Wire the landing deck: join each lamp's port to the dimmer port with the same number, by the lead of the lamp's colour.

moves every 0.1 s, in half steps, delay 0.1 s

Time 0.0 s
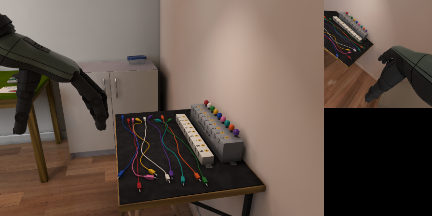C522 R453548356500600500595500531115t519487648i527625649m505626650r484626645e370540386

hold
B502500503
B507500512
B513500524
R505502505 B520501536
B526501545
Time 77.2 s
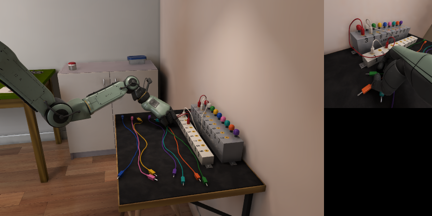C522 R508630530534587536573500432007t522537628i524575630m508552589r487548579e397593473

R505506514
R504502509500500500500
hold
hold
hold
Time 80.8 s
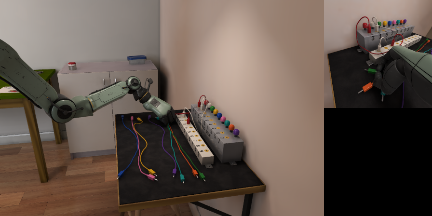C522 R509631536534587537574500432000t522545627i525564630m508552584r487549575e400591477

Rt502509496i502491495m500500496r500501497
Ri501491495m500500496r500501497
Rt501506498m500500496r500501497
Rm500501497r500501497
Rt502508497i502492496
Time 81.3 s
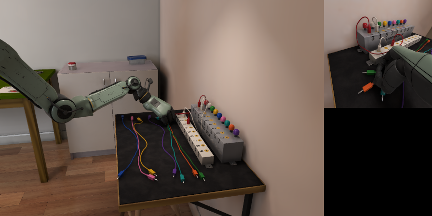C522 R509631536534587537574500432000t522548626i526561629m508552579r487550571e400591477

Rm500502499r500501498
Rt502509496i501491495m500501500r500501500
Rt502511495i498491495m500500501
Ri499490494r500500501
Rt503512495i502488493m500500501
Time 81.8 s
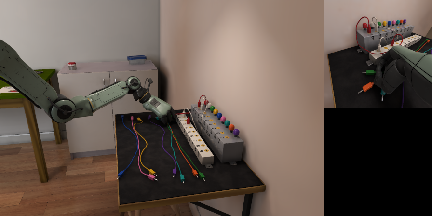C522 R509631536534587537574500432000t521548627i526560629m508554577r487551569e399591477

Rt503513494i503488492m500500501
Ri502487492r500500501
Rt503514493
Rt504515492i503487491
Rt503514493i502488492
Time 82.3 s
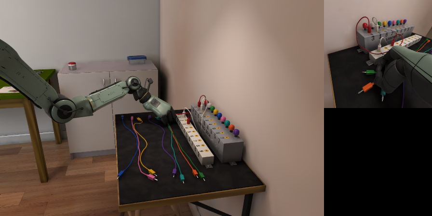C522 R509631536534587537574500432000t521549627i526560630m508553578r487551570e400591477

Rt504516491i503485489
Ri503484489
Ri504484489m500500499r500500499
Ri503485489
Rt503508495i501494494m500500503r500499503
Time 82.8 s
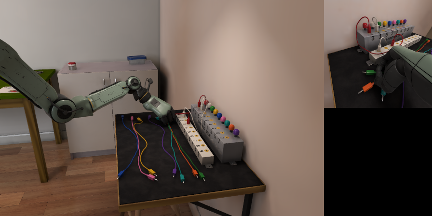C522 R509631536534587537574500432000t521549627i526560630m508553578r487551570e400591477

Rt502495501i499508499m500500505r500499506
Rt502487503i498515501m500499510r500499507
Ri498515502r500499506
Rt500491501m500500506r500499505
Ri499506501r500499503
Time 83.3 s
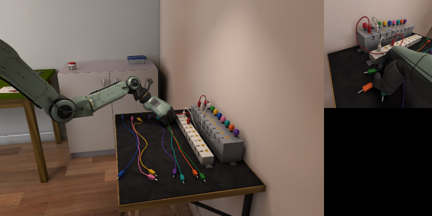C522 R509631536534587537574500432004t522539629i524573630m508552587r487549577e400591477

hold
R500502500
hold
hold
hold
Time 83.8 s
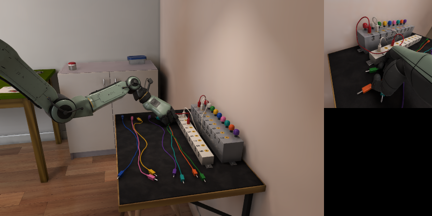C522 R509631536534587537574500432010t522536629i523578630m508553589r487549580e400591477

R500486500
R499470498
R493466486i500499500
R489472472i500498500
R483478462
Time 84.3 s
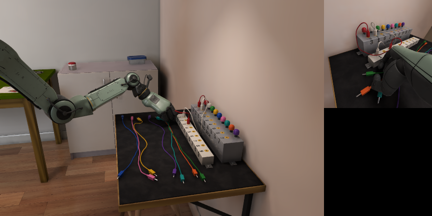C522 R508625534534587537574500432011t522536629i523578631m508553589r487549580e399591477

R479482455
R478484453
R479484455
R487490472
hold
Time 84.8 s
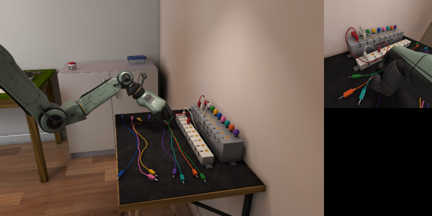C522 R502620522534586537574500432010t522536629i523577631m508553589r487549580e392597468

hold
hold
hold
hold
R495490503493486494500
R492482506488472491500
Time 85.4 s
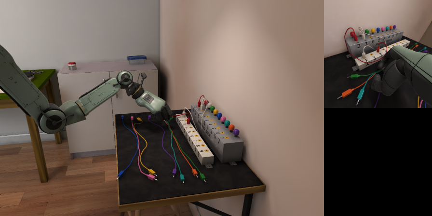C522 R502620522534587537574500432010t522536629i523577631m508553589r487549580e393597468

R490480506486468490500
R490480506486468490500
R492478508487468488500
R492478508487468488500
R490480506486468490500
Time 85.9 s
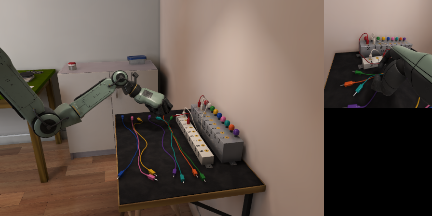C522 R500615524532588535589484458010t522536629i523577631m508553589r487549580e388600464

R492480506486468490500
R492482506487468488500
R494484509487468488500
R495486509486468490500
R498488508486468490500
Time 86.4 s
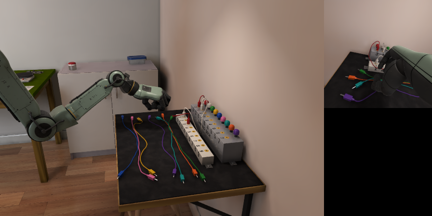C522 R497610526531590532595471490010t522536629i523577631m508553589r487549580e386602461

R500490508486468490500
R502492509487468488500
R504496507487468488500
R504498507486468490500
R506500510486468490500
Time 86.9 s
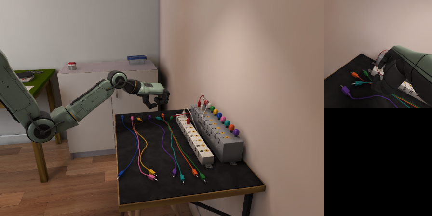C522 R497607528531591529589462524010t522536629i523577631m508553589r487549580e387602459

R508502510486468490500
R510506509486468490500
R512508509486468490500
R514510510487468488500
R516510510487468488500
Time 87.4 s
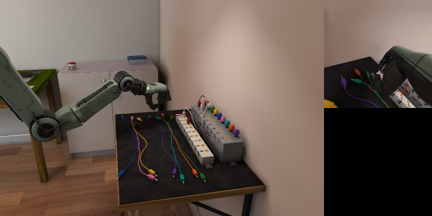C522 R500609531531592525573460555010t522536629i523577631m508553589r487549580e392600459

R516514510486468490500
R518512509486468490500
R516514509486468490500
R516512510486468490500
R516512510486468490500
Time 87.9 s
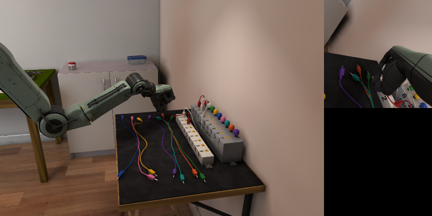C522 R505612533534591523548463580010t522536629i523577631m508553589r487549580e400596460

R516514510486468490500
R516514510487468488500
R516512510485468488500
R516512510484468490500
R516512509486470492500
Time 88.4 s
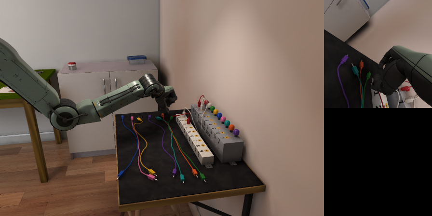C522 R510616537537591521513473595010t522536629i523577631m508553589r487549580e413588463

R509508505493482496500
hold
hold
hold
R506526502
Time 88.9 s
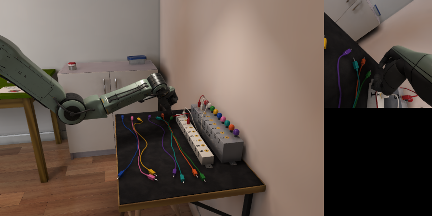C522 R511617538537590521501477597010t522536629i523577631m508553589r487549580e416586464

R512552501
R512552501
R507538506501500498500
R503522519
R499508533
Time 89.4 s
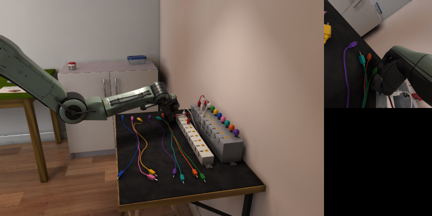C522 R514628538537590521502477597010t522536629i523577631m508553589r487549580e417585464

R499502541
R500502546t500501500
R500502546
R500498539t500502499
R496482522
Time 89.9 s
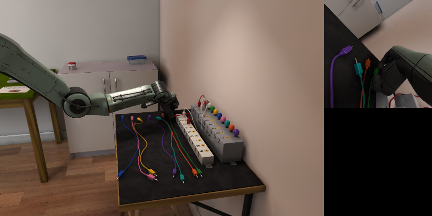C522 R514629549538590521502477597011t522535629i523577630m508553589r487549580e419581470

R491462502
R488454493502504501500
R489462489503508503500
R494476490508516508500
R500492494511526513500
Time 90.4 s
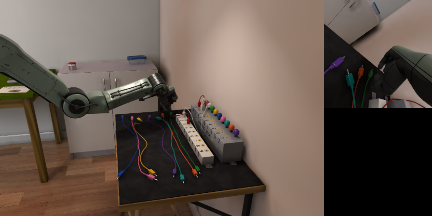C522 R511620551538590521505476597009t522536628i523577631m508553589r487549580e417583471

R500500494513530514500
R500500494513532512500
R497500495513532512500
R497500495513532512500
R499502496513530514500
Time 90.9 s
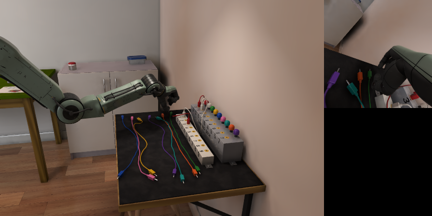C522 R511619549532592522535467588009t522537628i523577631m508553589r487549580e411588469

R500502494515530514500
R500502494515532512500
R500500494513532512500
R497500495513532514500
R497500495513532514500
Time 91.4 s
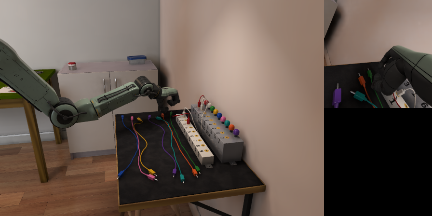C522 R510619547527593526563463568009t522537628i523577631m508553589r487549580e405591467

R498502493513532514500
R500500494513532512500
R499500496513532512500
R497500495513530514500
R498502493513530514500
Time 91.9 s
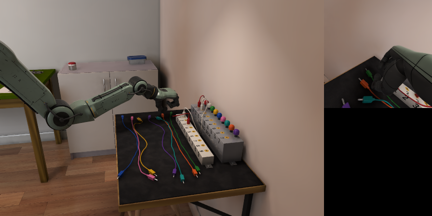C522 R510620546523592530585466540009t522537628i523577631m508553589r487549580e401593468

R498502493513532514500
R498502493513532514500
R498502493513532514500
R500502494513532514500
R499500496513532512500
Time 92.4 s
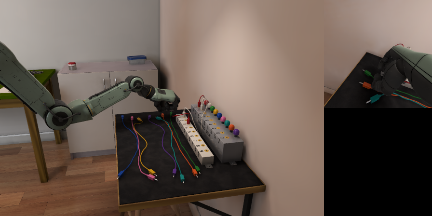C522 R509620544521591536596475508009t522537628i523577631m508553589r487549580e399594469

R497500495513530512500
R498502493513530514500
R498502493513532514500
R497502495513532514500
R497500495513532514500
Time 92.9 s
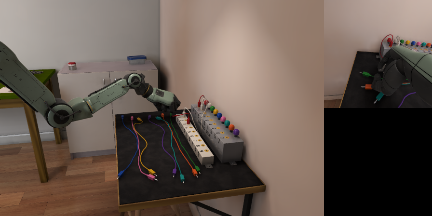C522 R508620543521588542596490473009t522537628i523577631m508553589r487549580e399593473

R500500494513528514500
R499502496508516508500
R498500499501506502500
hold
hold
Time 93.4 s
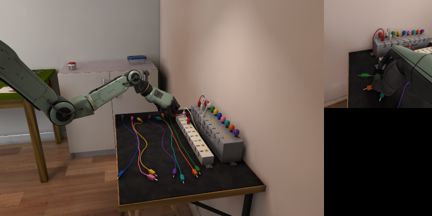C522 R508620542522586545590500456009t522537628i523577631m508553589r487549580e400592474

R509514521
R518526540500502500500
R519530544500504500500
R514530539
R508524525
